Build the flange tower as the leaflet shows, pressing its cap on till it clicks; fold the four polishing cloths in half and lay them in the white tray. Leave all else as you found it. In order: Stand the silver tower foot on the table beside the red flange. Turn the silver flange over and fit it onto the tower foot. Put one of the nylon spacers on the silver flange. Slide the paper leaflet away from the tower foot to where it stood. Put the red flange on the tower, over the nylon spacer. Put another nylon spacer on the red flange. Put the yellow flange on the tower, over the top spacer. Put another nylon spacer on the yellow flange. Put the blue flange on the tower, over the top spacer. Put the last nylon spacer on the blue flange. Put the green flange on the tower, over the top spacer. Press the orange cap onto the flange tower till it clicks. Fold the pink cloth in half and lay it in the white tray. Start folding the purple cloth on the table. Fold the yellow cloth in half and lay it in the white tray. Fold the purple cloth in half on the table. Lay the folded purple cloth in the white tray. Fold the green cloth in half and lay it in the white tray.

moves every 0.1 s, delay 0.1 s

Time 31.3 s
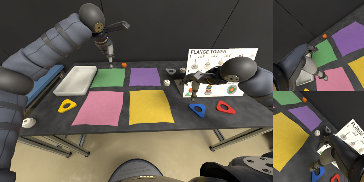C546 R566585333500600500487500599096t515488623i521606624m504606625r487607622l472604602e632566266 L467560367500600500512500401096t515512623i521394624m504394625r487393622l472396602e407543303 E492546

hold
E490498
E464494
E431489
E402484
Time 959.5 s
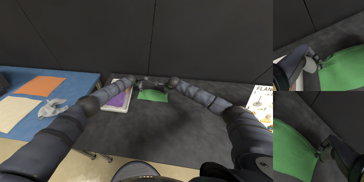C546 R562640383509600499513500599000t515536624i517549625m506544568r490540560l479541554e606587297 L512640394531595497487501401000t515472624i518457623m507456566r491460559l479460553e449580307 E492546

Rt503523491m500500497r500501497l500500498 Lm500499498
Rm500500497l500501498 Lm500499498r499499499
Rr500501498 Lm500499499l500499499
Rm500501498l500501499 Lr499499499
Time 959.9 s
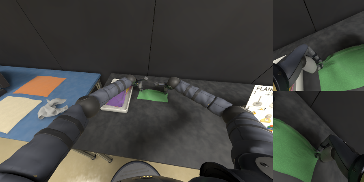C546 R562640383509600499513500599000t515536624i517549625m506544564r490542557l478541552e606587297 L512640394531595497487501401001t515472624i518456623m507455563r490458557l479459551e449580307 E492546

R500501501r500501499 Lr500499499
Rr499501499
hold
Lr500499500
R500501501
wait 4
Rt502516494i502488494m500500502r500500501l500499501
R501502501t501499499i500507500m500499506r501498506
Rt500484500i498525501m500497509r501498505l501497506
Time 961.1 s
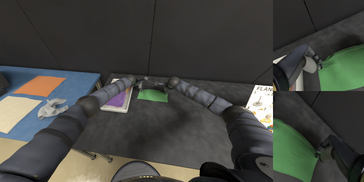C546 R562640383509600499513500599000t515536624i517550625m506545564r490542556l478541552e606587297 L512640394531595497487501401001t515472624i518456623m507455563r490457556l478458551e449580307 E492546

Rt500480500i498526500m500498506r500498508l501498507
R500502501t500478500i499522500m500500502
Rt500484500m500500502r500500504
Rt501488500i500502500m500501504l500500501
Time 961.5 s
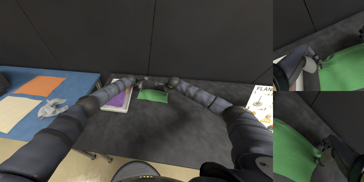C546 R562640383509600499513500599026t515518624i515576625m506543571r490540565l479539559e606587297 L512640394531595497487501401001t515472624i518456623m507455563r490457556l478458551e449580307 E492546

Rr500500501
Rt501495500m500501502
Rt500498500i500499500
R500501501t500500501
R500500501t500501501
Rt500502501
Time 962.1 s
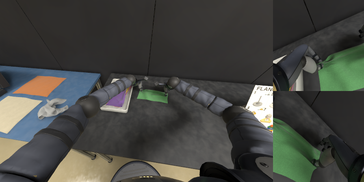C546 R562640383509600498513500599033t515511624i515577625m506544574r490540566l478539559e606587297 L512640394531595497487501401001t515472624i518456623m507455563r490457556l478458551e449580307 E492546

Rt500503500
R500500501t500504500
Rt500505500
R500499501
Rt500504500
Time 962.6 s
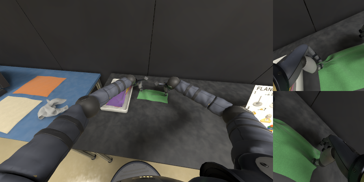C546 R562640383509600498513500599030t515515625i515576625m506544574r490540566l478539559e606587297 L512640394531595497487501401001t515472624i518456623m507455563r490457556l478458551e449580307 E492546

R500499501t500502500
R500499501
R500500502t500499500
R500502502499500500500
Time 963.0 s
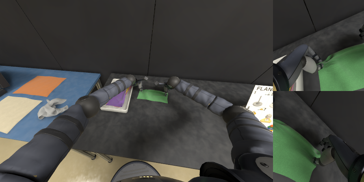C546 R562639383509600499513500599027t515518625i515576625m506544574r490540566l478539559e606587297 L512640394531595497487501401001t515472624i518456623m507455563r490457556l478458551e449580307 E492546

R499503502
R499503502
hold
hold
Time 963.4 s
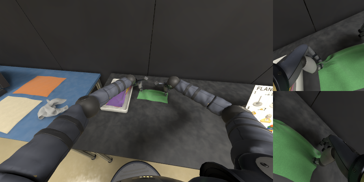C546 R562640384509600498513501599028t515517625i515576625m506544574r490540566l478539559e606587297 L512640394531595497487501401001t515472624i518456623m507455563r490457556l478458551e449580307 E492546

hold
Rt500501500
hold
R500502502
R500503502
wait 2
R500502500t501502499 Lt502479494
R500502498499500500500
